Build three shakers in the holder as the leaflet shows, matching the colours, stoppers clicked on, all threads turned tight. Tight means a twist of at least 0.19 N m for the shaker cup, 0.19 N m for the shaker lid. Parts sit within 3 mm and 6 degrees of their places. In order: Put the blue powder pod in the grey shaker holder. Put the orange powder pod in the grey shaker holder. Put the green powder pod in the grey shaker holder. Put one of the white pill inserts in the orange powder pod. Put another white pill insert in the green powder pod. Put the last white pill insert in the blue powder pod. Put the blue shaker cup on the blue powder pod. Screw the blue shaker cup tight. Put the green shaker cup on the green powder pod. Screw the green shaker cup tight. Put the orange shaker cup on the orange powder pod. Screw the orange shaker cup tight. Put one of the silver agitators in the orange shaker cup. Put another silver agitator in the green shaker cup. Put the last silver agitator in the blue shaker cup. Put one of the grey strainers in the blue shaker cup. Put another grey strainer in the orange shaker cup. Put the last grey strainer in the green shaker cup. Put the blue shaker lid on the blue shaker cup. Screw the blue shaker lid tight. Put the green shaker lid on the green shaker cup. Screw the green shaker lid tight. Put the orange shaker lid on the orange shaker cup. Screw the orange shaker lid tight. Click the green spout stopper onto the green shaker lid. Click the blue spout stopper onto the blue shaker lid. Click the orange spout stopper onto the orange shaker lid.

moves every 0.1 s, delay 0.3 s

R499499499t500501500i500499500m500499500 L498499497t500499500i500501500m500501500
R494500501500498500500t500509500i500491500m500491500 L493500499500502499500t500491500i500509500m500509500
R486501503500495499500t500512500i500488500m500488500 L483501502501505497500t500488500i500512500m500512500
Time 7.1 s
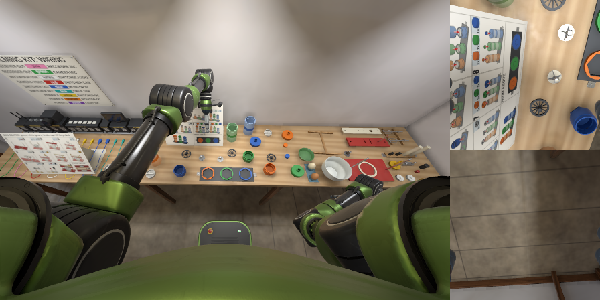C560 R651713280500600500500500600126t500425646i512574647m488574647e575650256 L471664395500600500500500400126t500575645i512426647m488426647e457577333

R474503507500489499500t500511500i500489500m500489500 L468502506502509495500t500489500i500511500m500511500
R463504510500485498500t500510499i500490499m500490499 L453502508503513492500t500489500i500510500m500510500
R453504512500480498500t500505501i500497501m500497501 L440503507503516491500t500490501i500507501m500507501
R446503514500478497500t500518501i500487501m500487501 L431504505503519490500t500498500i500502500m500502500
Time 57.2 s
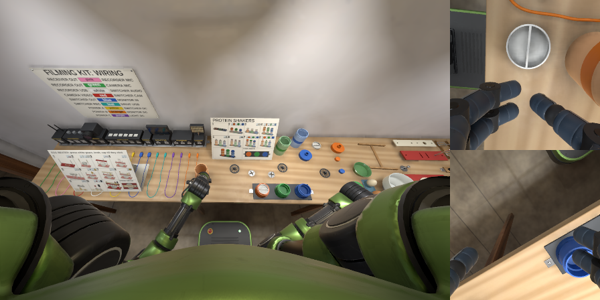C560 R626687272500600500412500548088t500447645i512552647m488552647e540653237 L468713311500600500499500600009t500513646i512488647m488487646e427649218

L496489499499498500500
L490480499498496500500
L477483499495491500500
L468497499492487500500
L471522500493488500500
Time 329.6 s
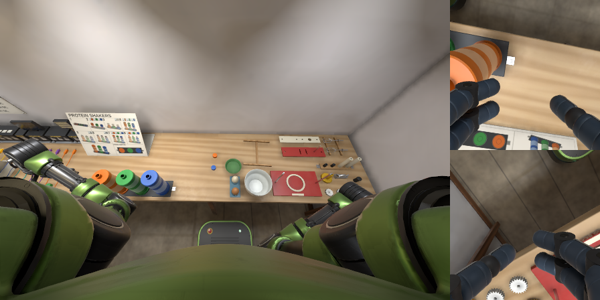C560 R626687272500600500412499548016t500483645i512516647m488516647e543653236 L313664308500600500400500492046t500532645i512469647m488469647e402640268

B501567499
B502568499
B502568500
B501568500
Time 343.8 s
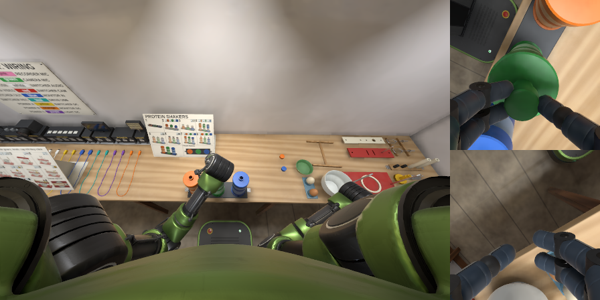C560 R626687272500600500412499548016t500483645i512516647m488516647e539653236 L484669313499600497462502592021t500519643i512481645m488480646e440654242

hold
hold
Lt500469484i500524491m500526489
hold
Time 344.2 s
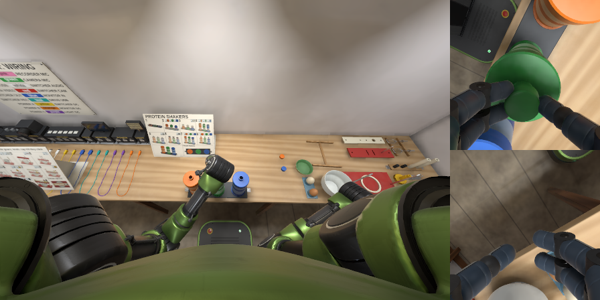C560 R626688272500600501412499548016t500483645i512516647m488516647e539653237 L485671313499600497462502592021t500519643i512482645m488480646e440654242

hold
L498502499
L498497499
L498493499
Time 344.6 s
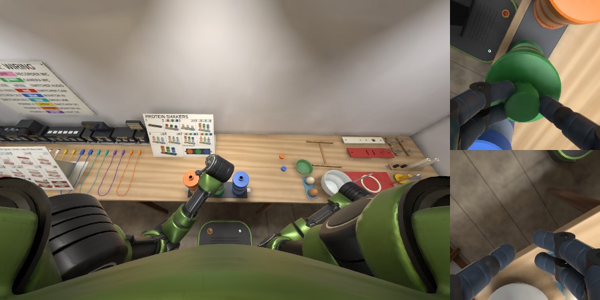C560 R626688272499600501412499548016t500483645i512516647m488516647e539653237 L485671313499600497462503592021t500519643i512482645m488480646e440654242

L499490499
L499490499t500470484i500525489
hold
hold
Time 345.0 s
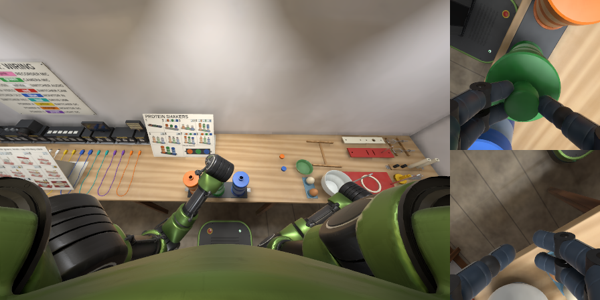C560 R626687272500600500412499548016t500483645i512516647m488516647e539653236 L484669313499600497462502592021t500518643i512481646m488480646e440654242

hold
hold
hold
L500500499
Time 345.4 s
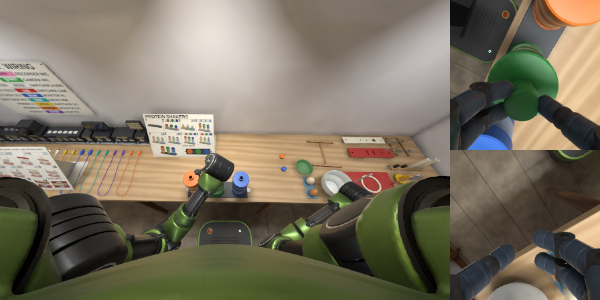C560 R626687272500600501412499548016t500483645i512516647m488516647e539653236 L484668313499600497462502592021t500518643i512481646m488480646e440654243

L499502498499500500500
L499505498
L499509498
L499512499
L499513499t500471485i500526488m500527488
L499510499
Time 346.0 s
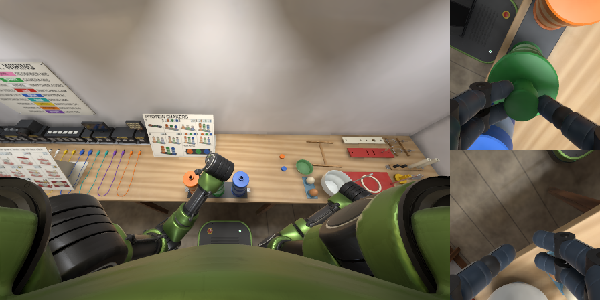C560 R626687272500600500412499548016t500483645i512516647m488516647e539653236 L484669313499600496462503592021t500518643i512481646m488480646e440654242

hold
hold
hold
hold
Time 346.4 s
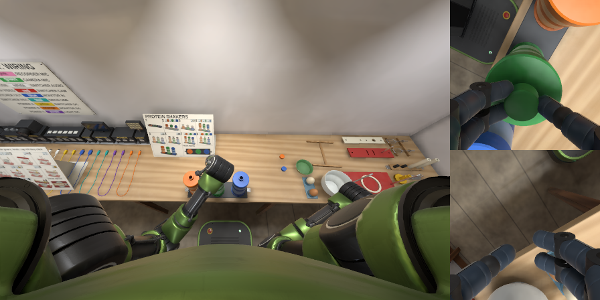C560 R626687272500600500412499548016t500483645i512516647m488516647e539653236 L484672313499600496462503592021t500518643i512481646m488480646e439654241

L500505499
L499510498
L499512498
L499514498
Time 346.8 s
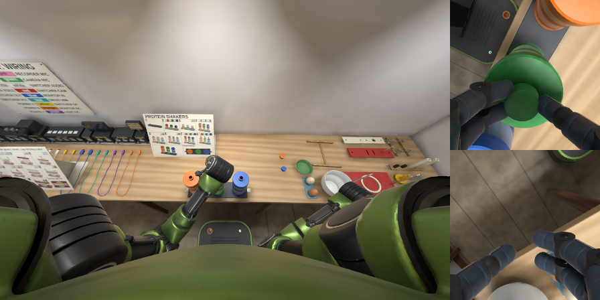C560 R626687272500600500412499548016t500483645i512516647m488516647e539653236 L484673313499600496462503592021t500518643i512481646m488480646e439654241

L499514499
Lt500470484i500524489m500527489
L499508500
L499502499
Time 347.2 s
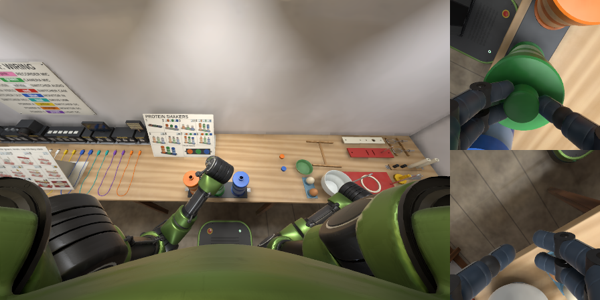C560 R626688272500600501412499548016t500483645i512516647m488516647e539653237 L485674313499600497462503592020t500518643i512482645m488480645e438654241

L499497499
L499493499
hold
L499494499
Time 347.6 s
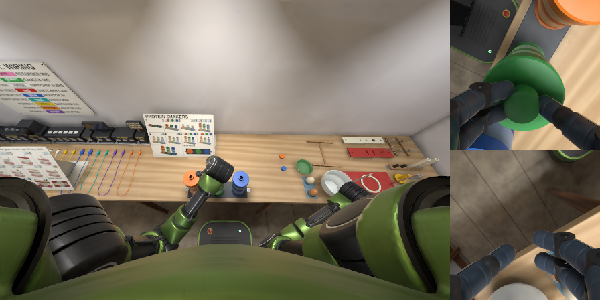C560 R626687272500600501412499548016t500483645i512516647m488516647e539653236 L484674313499600496462503592021t500518643i512482645m488480646e439654241

hold
hold
hold
hold
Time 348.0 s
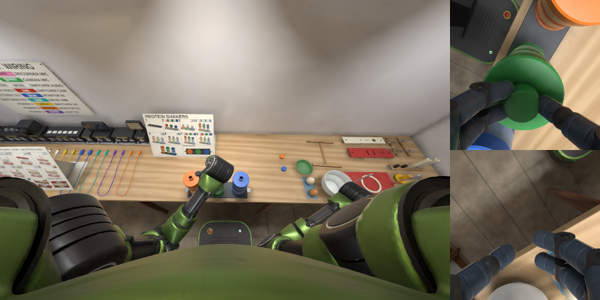C560 R626687272500600500412499548016t500483645i512516647m488516647e539653236 L484672312499600496462503592021t500518643i512481645m488479646e439654241

R496502507500496500500t500496500i500505500m500505500 L499501500
R492505516500491500500t500487500i500513500m500513500 L499503499t500477490i500519493m500521493
R487508528500485500500t500486500i500514500m500514500 L499503499t500492497i500507498m500507498
R483510537500480500500i500511500m500511500 Lt500501500i500499500m500499500
R480512542500477500500 L500499499t500502500i500498500m500498500
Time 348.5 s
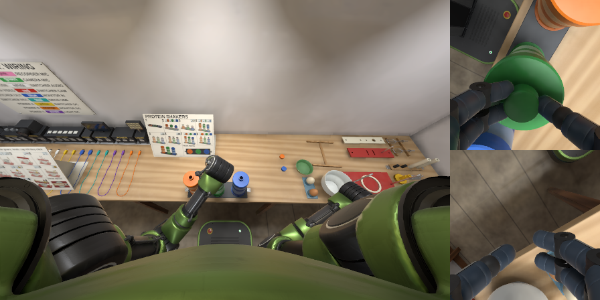C560 R625688273500600500411499546020t500481645i512518647m488518647e539653236 L484672312499600496462503592021t500518643i512481645m488479646e439654241

R479513545501476500500 L500496499t500502500i500497500m500497500
R479513546501476500500 L500488499t500503500i500496500m500497500
R479513546501476500500 L497479498500499500500t500508501i500492500m500494500
R480513546501476500500 L485473494500494500500t500509501
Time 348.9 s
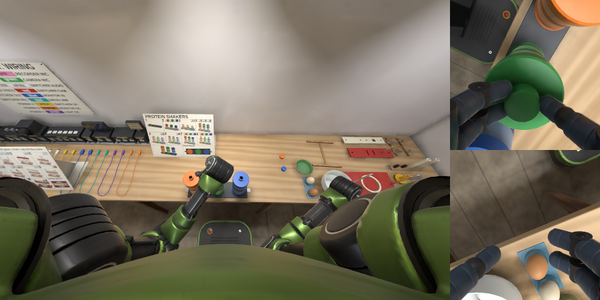C560 R620692286500600499403500524045t500468645i512531647m488531647e540652234 L484673312499600496462503592027t500522644i512479646m488476646e439654241

R480513546501475500500 L471472490501488500500t500506501
R479513546501475500500 L455479486501482500500t500503501i500497501
R479512546501475500500 L445487483501478501500
R479512546501476500500 L438495482500476501500
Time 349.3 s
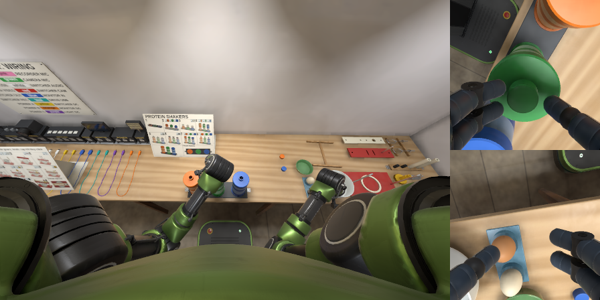C560 R614695299500600499400500501046t500468645i512531647m488531647e543653233 L482667312499600496459503591040t500529645i512472646m488471646e440654242

R479512546501476500500 L436499482500475501500
R479512546501476500500 L435503483500475501500
R479513546501475500500 L434505484501474501500
R480513546501475500500 L434507485501474502500
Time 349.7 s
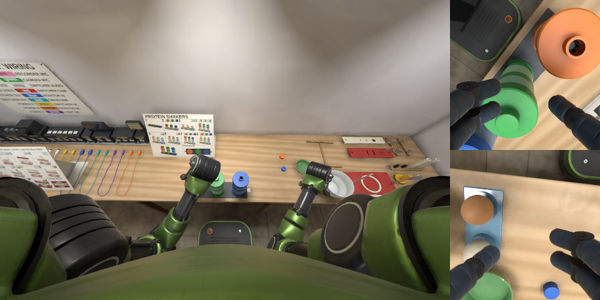C560 R608700315500600499404500472046t500468645i512531647m488531647e547653237 L464663307500600497437502578043t500531645i512470647m488471646e435653234

R480513546501475500500 L434508485501474502500
R480512546501476500500 L434509485501474502500
R480512544501476501500 L434511484501474501500
R482511539501479501500 L434512483501474501500
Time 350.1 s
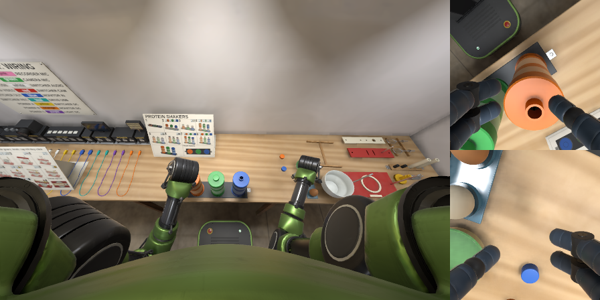C560 R601704330500600500415500447046t500468645i512531647m488531647e551654242 L444665302500600497418502558043t500531645i512470647m488470646e434651222

R486509531501483500500 L434512483501474501500
R491505520501489500500 L435512482500474502500
L435512481500474502500
L436513478500474502500
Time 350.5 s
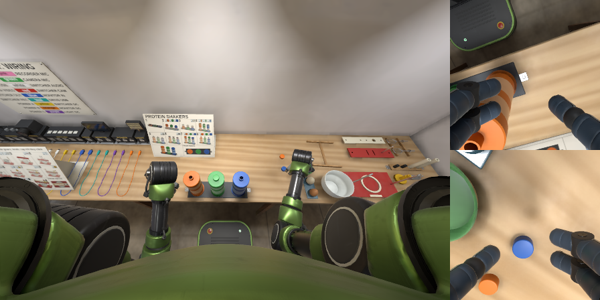C560 R596708343500600500430500429046t500468645i512531647m488531647e554653249 L423668298501600498406501533043t500531645i512470647m488470646e442649215

L436514477501474502500
R499499500500500500500 L437514474501474501500
L437515473501474501500
L438516470500474501500
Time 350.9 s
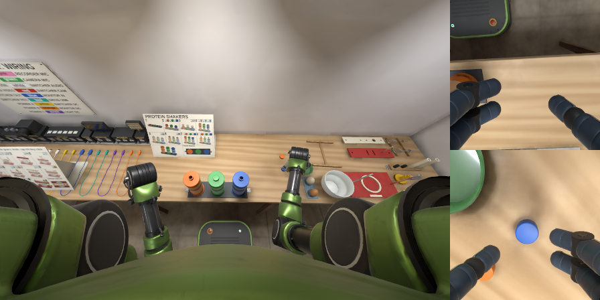C560 R594709346500600500433500425046t500468645i512531647m488531647e554653251 L406672293501600498400501509043t500531645i512470647m488470646e451650218

R500500499 L439517467500475501500
L441519464500475501500
L443521462500475501500
L452524465500478501500
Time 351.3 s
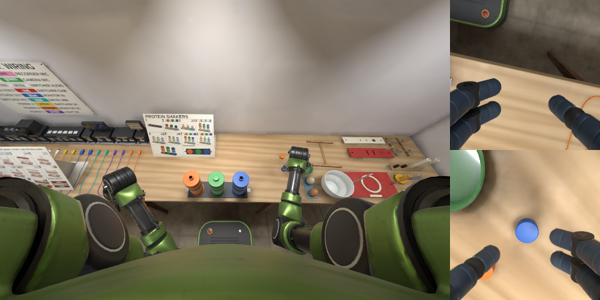C560 R594709346500600500433500425046t500468645i512531647m488531647e554653251 L385677283501600500402501478043t500531645i512470647m488470646e455651227

L463524471500483501500
R500499499 L477518481
L488510489499495501500
hold
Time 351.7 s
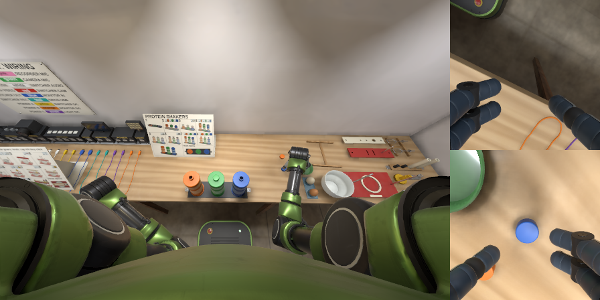C560 R595709346500600500433500425046t500468645i512531647m488531647e554653251 L371683274501600500410501457043t500531645i512470647m488470646e454652235

hold
hold
hold
hold
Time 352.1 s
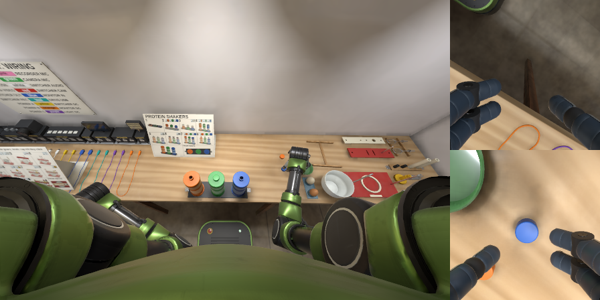C560 R595709346500600500433500425046t500468645i512531647m488531647e554653251 L366686270501600500413500452043t500531645i512470647m488470646e453653236

hold
R499499499
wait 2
R498509500 L500500499
R497519501
R497531502
R497536501
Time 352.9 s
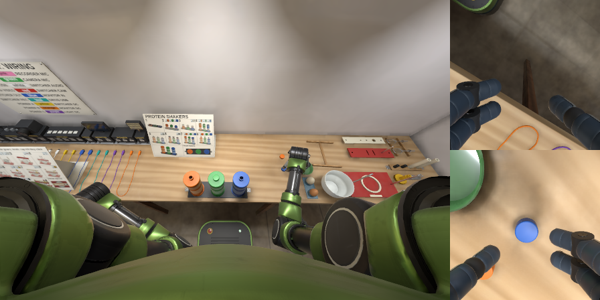C560 R594709346500600500433500425046t500468645i512531647m488531647e554653251 L366686270500600499413500451043t500531645i512470647m488470646e453653236

R498535501
R499529499t500504500i500495500m500496500
R500519499t500512500i500488500m500488500
Ri500487500m500488500
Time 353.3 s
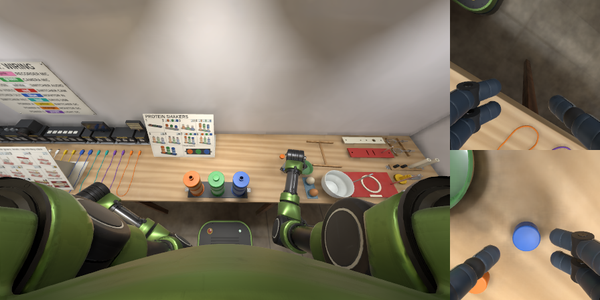C560 R593720347500600500433500425046t500468645i512531647m488531647e554653252 L366686270500600499413500452043t500531645i512470647m488470646e453653236

R500504499t500512500i500487500m500488500
Rt500503499i500496499m500497499
Rt500515494i500488495m500489496
Rt500527486i500478490m500480491
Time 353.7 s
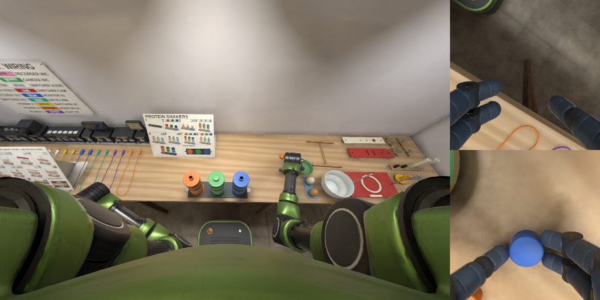C560 R593724346500600500433500425025t500478646i512521647m488520647e555653253 L366686270500600499413500451043t500531645i512470647m488470646e453653236

Rt500533481i500473487m500475488
Rt500531483
R500498499i500472487m500474489
R498489498
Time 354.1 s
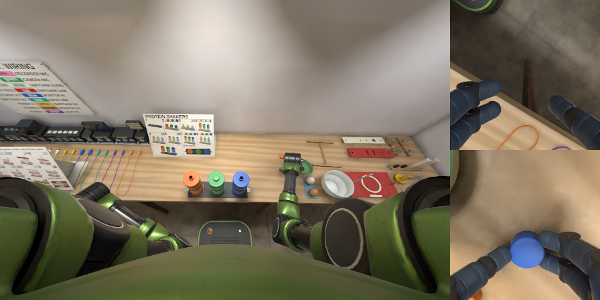C560 R593724347500600500433500425021t500481644i512520647m488519646e555653253 L366686270500600499413500451043t500531645i512470647m488470646e453653236

R495477497
R486464493500499500500
R476454488500498500500
R465450483500497500500
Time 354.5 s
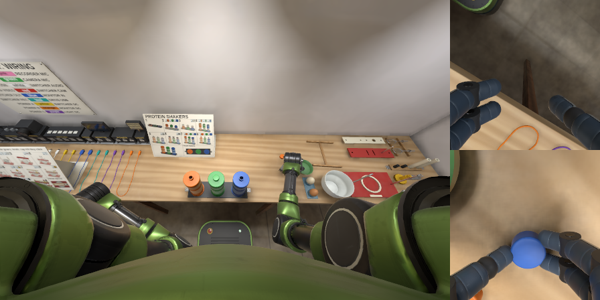C560 R593722346500600500433500425021t500482643i512520647m488519646e554653252 L366686270500600499413500451043t500531645i512470647m488470646e453653236

R458449479499496500500
R453451477499496500500
R450453476499495500500
R448455476499495501500
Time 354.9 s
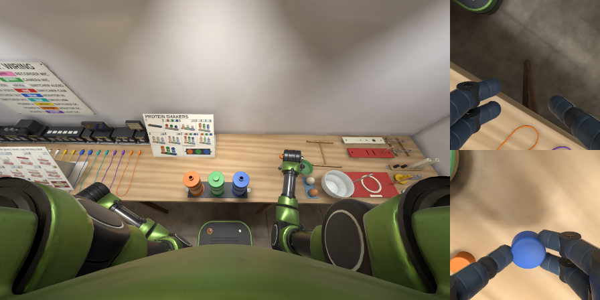C560 R584707342501600500435501424021t500482643i512520647m488519646e552654245 L366686270500600499413500451043t500531645i512470647m488470646e453653236

R447456475499495501500
R446457475499495501500
R446459474499495501500
R445460474499495501500
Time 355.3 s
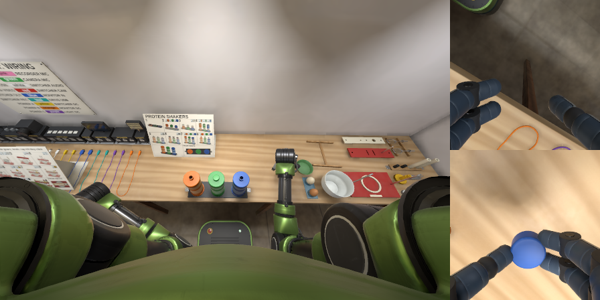C560 R568693335501600500439500420021t500482643i512520647m488519646e551653237 L366686270500600499413500451043t500531645i512470647m488470646e453653236

R445461474499495501500
R444461474499495500500
R444462474499495500500
R443464473499495500500
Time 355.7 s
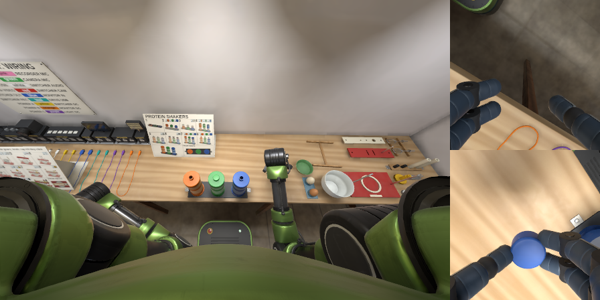C560 R551680328501600499444500417021t500482643i512520647m488519646e553653233 L366686270500600499413500451043t500531645i512470647m488470646e453653236

R442466473498495501500
R441472473498495501500t500529485i500471486m500474488
R442479474498495501500
R454494478
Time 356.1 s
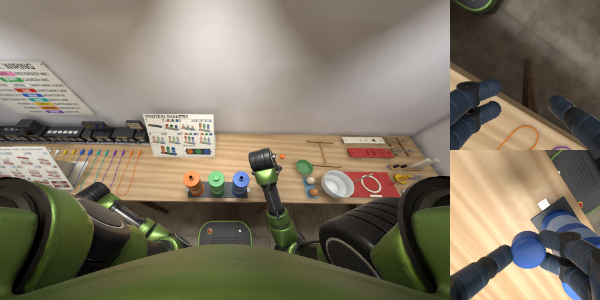C560 R534669320502600499448500414021t500482643i512520647m488519646e555653235 L366686270500600499413500451043t500531645i512470647m488470646e453653236

R468507485499497501500
R483511491
hold
hold
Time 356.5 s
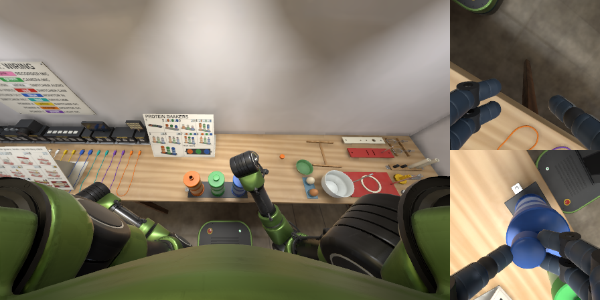C560 R518666312501600498452499412021t500481643i512520646m488519646e555654240 L367686270500600499413500451043t500531645i512470647m488470646e453653236

R500501499
hold
hold
hold
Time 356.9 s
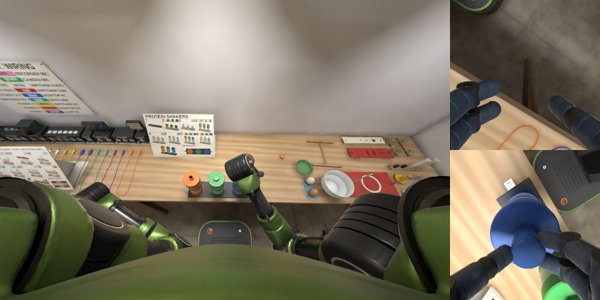C560 R517667312501600497453498412021t500481643i512520646m488519646e555654239 L366686270500600499413500451043t500531645i512470647m488470646e453653236

R501501500
R501503501500500499500
R501507501
R501511500
R501513499
R501513499
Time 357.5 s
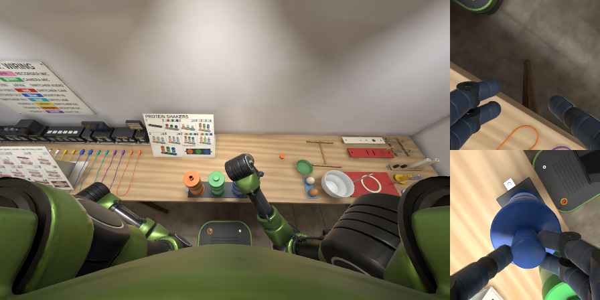C560 R517668312501600497453498412021t500481643i512520646m488519646e555654239 L366686270500600499413500451043t500531645i512470647m488470646e453653236

R501509499
hold
hold
hold
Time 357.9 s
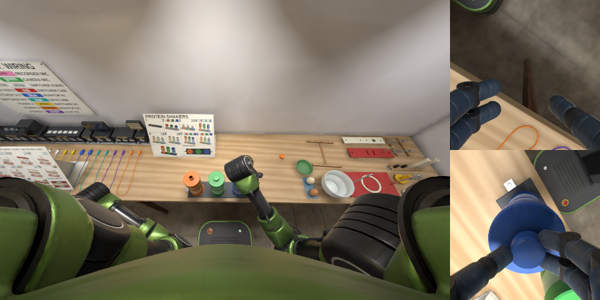C560 R517672312502600497453498412021t500481643i512520646m488519646e556653238 L366686270500600499413500451043t500531645i512470647m488470646e453653236

hold
hold
Rt500529486i500470486m500473488
R501501499
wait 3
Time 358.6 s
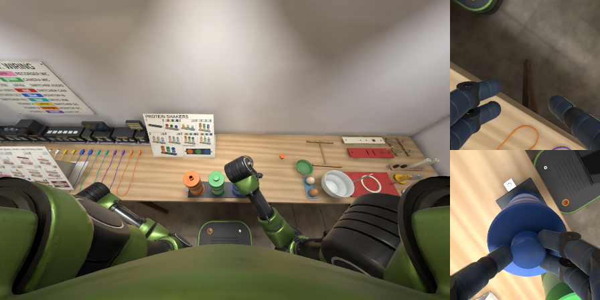C560 R517673312502600497453498412021t500481644i512520646m488519646e557653238 L366686270500600499413500451043t500531645i512470647m488470646e453653236

R501505499
R501510499
R501513499
R501515499
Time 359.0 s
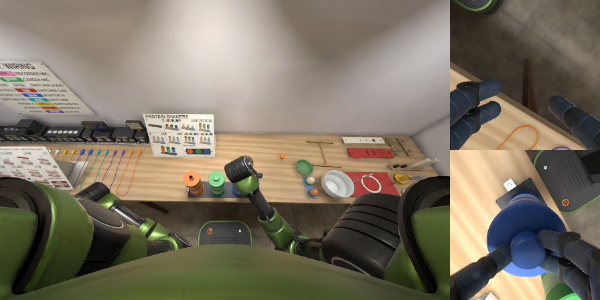C560 R517673313502600497453498412020t500481644i512519646m488519646e557653238 L366686270500600500413500451043t500531645i512470647m488470646e453653236

R501515500t500531483i500473488m500475489
hold
R502507500
R502502500
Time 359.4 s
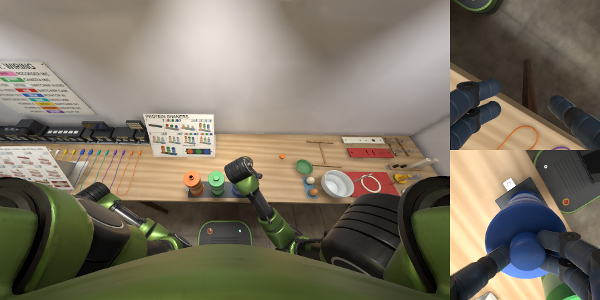C560 R517675313501600498453499412020t500481644i512519646m488518645e557653238 L367687271500600500413500451043t500531645i512470647m488470646e453653237

R501497500
R501493500
R501493499
R501493499
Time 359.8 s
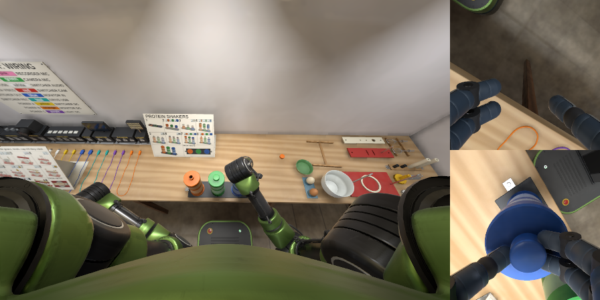C560 R517674313501600497453498412020t500482643i512520646m488519645e557653237 L367687270500600500413500451043t500531645i512470647m488470646e453653236

hold
hold
hold
hold
